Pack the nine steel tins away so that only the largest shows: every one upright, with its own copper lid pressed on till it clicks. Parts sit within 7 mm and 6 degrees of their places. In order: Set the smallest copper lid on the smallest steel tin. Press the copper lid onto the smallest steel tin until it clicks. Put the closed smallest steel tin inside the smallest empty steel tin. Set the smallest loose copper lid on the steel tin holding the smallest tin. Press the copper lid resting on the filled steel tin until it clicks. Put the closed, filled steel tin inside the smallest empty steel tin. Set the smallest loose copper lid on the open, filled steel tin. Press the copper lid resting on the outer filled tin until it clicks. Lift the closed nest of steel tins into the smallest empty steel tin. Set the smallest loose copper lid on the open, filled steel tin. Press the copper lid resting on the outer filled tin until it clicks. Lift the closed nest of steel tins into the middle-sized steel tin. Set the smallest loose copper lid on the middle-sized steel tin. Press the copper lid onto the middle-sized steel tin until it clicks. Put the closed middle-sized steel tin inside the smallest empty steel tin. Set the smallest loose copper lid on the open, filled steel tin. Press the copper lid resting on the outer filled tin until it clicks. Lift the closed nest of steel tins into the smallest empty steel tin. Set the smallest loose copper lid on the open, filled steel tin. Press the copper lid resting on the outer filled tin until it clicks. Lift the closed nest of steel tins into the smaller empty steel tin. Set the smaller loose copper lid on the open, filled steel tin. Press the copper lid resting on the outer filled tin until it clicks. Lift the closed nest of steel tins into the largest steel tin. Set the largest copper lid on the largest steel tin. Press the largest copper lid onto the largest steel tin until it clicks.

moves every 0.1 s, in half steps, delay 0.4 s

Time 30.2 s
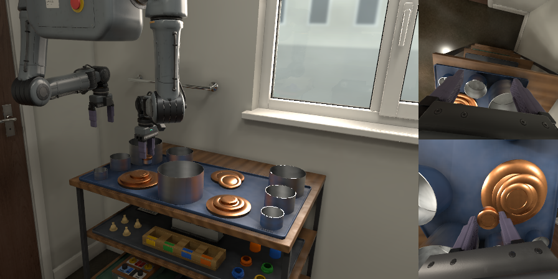C518 R442630584500600500454500411043e472559500 L387606618500600500546500589094e356556533

B462538501
B459540501
B460540501
B464536500
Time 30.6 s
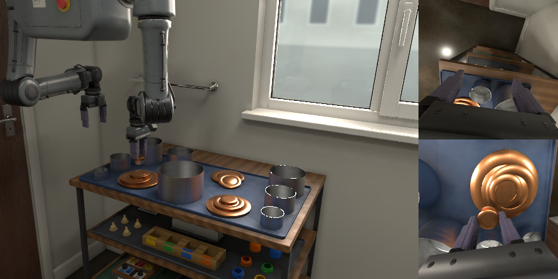C518 R425630579500600500455500411043e459559496 L370606613500600500546500589094e342556529

B471529500
B480520500
B490510500
hold
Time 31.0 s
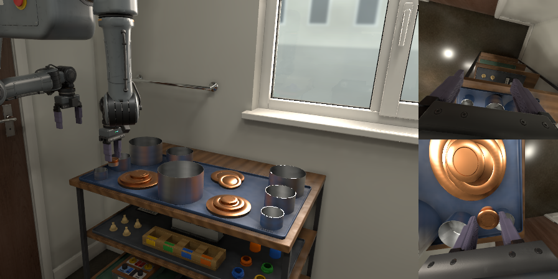C518 R401630571500600500455500411043e435559489 L346606605500600500546500589094e319556521

hold
hold
hold
hold
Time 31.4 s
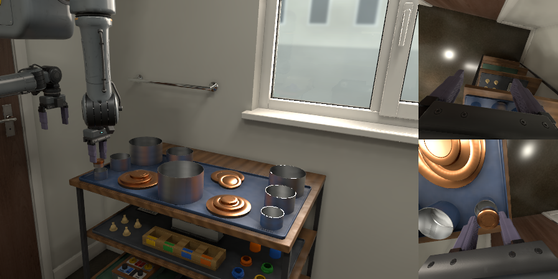C518 R397630570500600500455500411043e428559486 L342606603500600500546500589094e311556518

hold
hold
R500502500
R499512503
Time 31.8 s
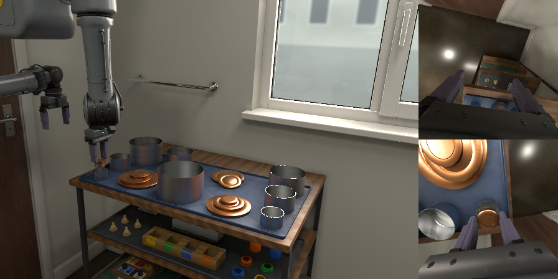C518 R397630570500600500455500411043e428559486 L342606604500600500546500589094e311556519

R499524503
R499532503
R498536501
R500532500
R500522500500500500510
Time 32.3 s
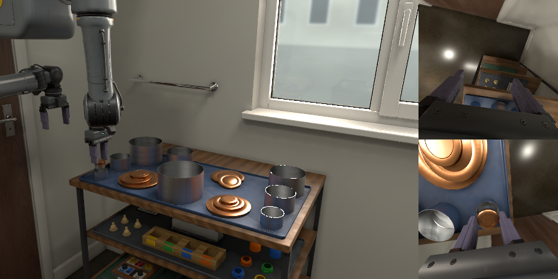C518 R397632570500600500455500411043e428559487 L342606604500600500546500589094e311556519

R500512500500500500509
hold
hold
R501496497500500500516
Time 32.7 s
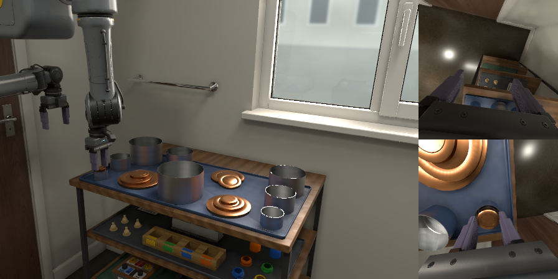C518 R397639570500600500455500411043e428559490 L342606604500600500546500589094e311556519

R501482497
R504462498
R512438496
R527422491
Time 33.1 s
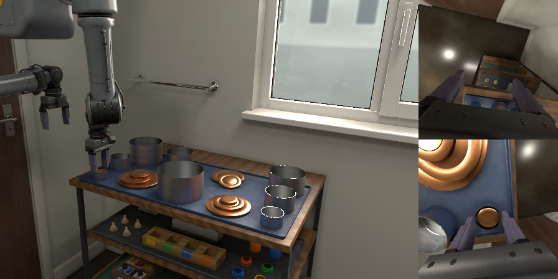C518 R397639570500600500455500411052e429559490 L342606604500600500546500589094e311556519

R552430478
R574446469
R588468461
R592484459
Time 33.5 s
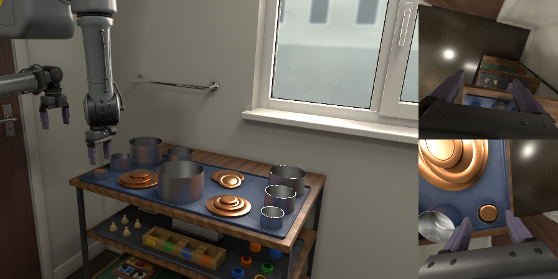C518 R400627569500600500455500411069e428559484 L342606604500600500546500589094e311556519

R593494458
R596500459
R596502459
R594500460
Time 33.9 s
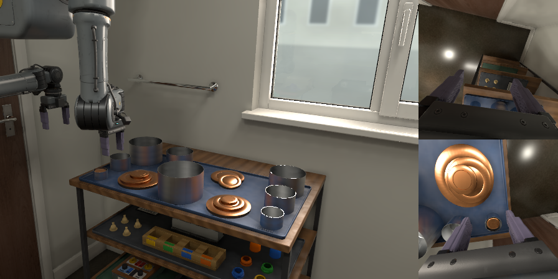C518 R418618561500600500455500411069e426558472 L342606603500600500546500589094e311556519

R594500460
R594500460
R596500459
R596500459
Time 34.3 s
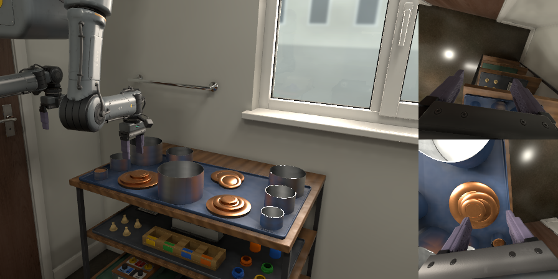C518 R442618551500600500455500411069e420557465 L342606603500600500546500589094e311556519

R594500460
R594500460
R594498460
R596498459
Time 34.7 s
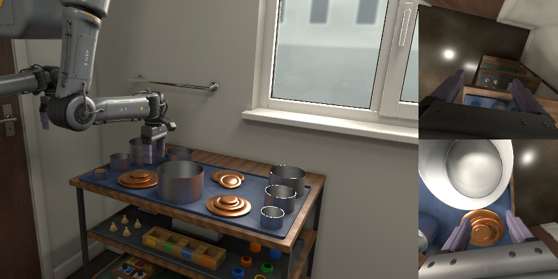C518 R461618543500600500455500411069e413557468 L342606603500600500546500589094e311556519

R596500459
R596500459
R594498460
R594500460
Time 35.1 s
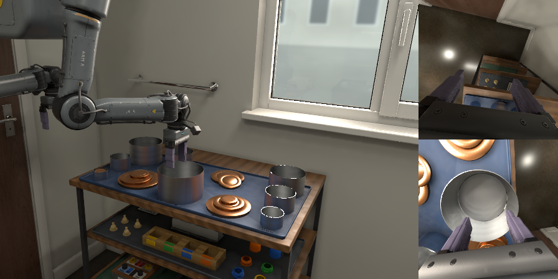C518 R484618533500600500455500411069e414558478 L342606604500600500546500589094e311556519

R594506460
R592514461
R584532466
R567548472
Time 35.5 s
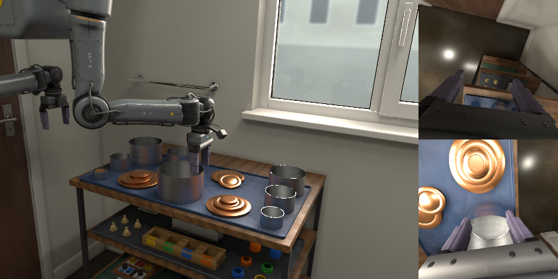C518 R503618525500600500455500411069e425559485 L342606604500600500546500589094e311556518

R539550480
R516542492
R502524499
R500508500
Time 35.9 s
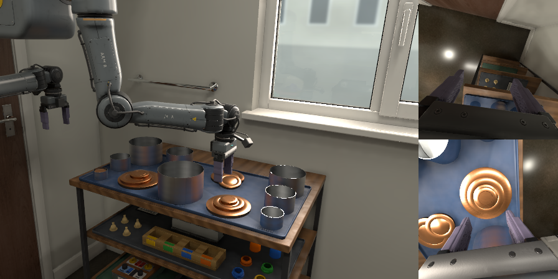C518 R521625517500600500455500411069e441558484 L342606603500600500546500589094e311556519

hold
hold
R498514501500502500500
R498528501e504500498
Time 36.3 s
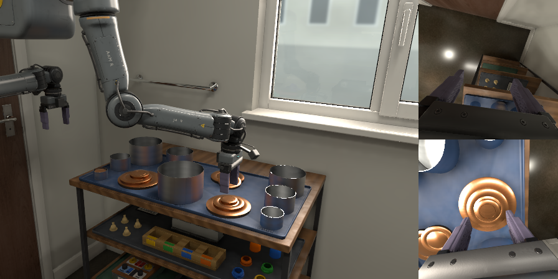C518 R524631516500600500455500411069e445557482 L342606604500600500546500589094e311556519

R500536500
R501538502
R502532499
R500524500
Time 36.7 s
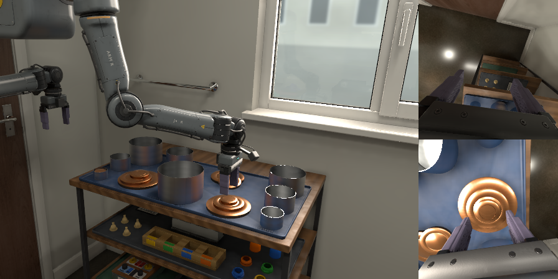C518 R523635516500600500454500411069e445557481 L342606603500600500546500589094e311556519

R500514500
hold
R500500500
R500500500500500500486
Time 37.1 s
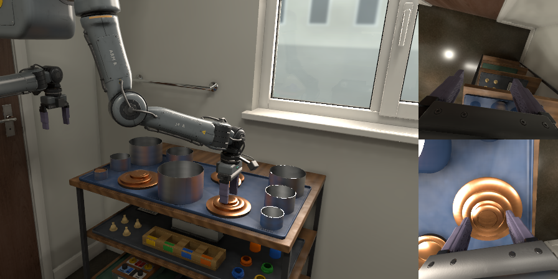C518 R524642516500600500454500411069e448557480 L342606604500600500546500589094e311556519

hold
hold
hold
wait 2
R500496500500500500494
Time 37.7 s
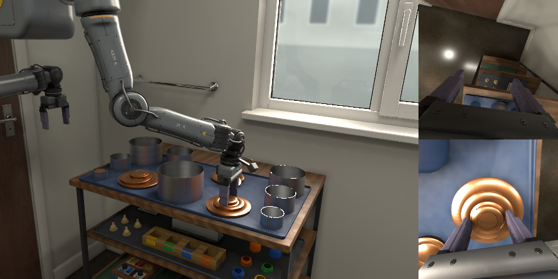C518 R524642516500600500454500411064e448557480 L342606604500600500546500589094e311556519

R500480500
R496460502
R489434506
R478418509
R456420519
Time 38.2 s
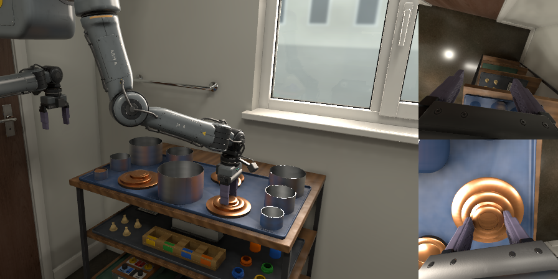C518 R524641516500600500454500411060e448557480 L342606604500600500546500589094e311556519

R433434528
R416458537
R407478542
R402492542
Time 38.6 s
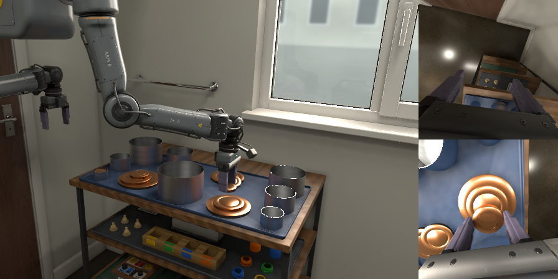C518 R520626518501600500454500411060e437559484 L342606603500600500546500589094e311556519

R402498542
R402502542
R403502543
R403500543
